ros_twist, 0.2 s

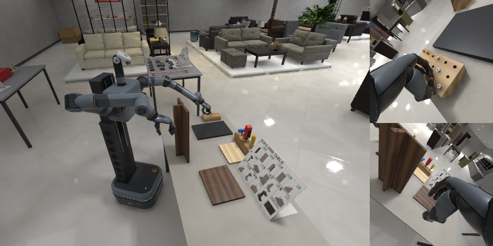R 496 -343 1157, 2 0 -100, 82 58 2, 45, tips 17 16 124, 26 78 124, 6 78 124, -15 78 121. L 615 550 765, -1 0 -100, -100 -6 1, 0, tips 17 -36 107, 25 -55 108, 6 -44 68, -13 -41 61. Base. Camera 831 -1157 1799, -21 80 -56, 97 25 -1

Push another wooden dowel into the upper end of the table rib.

right_twist: {linear: {x: 0.000, y: 0.000, z: 0.000}, angular: {x: 0.00, y: 0.00, z: 0.00}}
right_gripper: {position: 0.045}
right_thumb: {thumb_x: 0.000, thumb_y: 0.000, thumb_z: 0.000}
right_index: {index_x: 0.000, index_y: 0.000, index_z: 0.000}
right_middle: {middle_x: 0.000, middle_y: 0.000, middle_z: 0.000}
right_ring: {ring_x: 0.000, ring_y: 0.000, ring_z: 0.000}
left_twist: {linear: {x: 0.001, y: 0.000, z: 0.012}, angular: {x: 0.00, y: 0.00, z: 0.00}}
left_gripper: {position: 0.000}
left_thumb: {thumb_x: 0.000, thumb_y: 0.000, thumb_z: 0.000}
left_index: {index_x: 0.000, index_y: 0.000, index_z: 0.000}
left_middle: {middle_x: 0.000, middle_y: 0.000, middle_z: 0.000}
left_ring: {ring_x: 0.000, ring_y: 0.000, ring_z: 0.000}
cmd_vel: {linear: {x: 0.000, y: 0.000}, angular: {z: 0.00}}
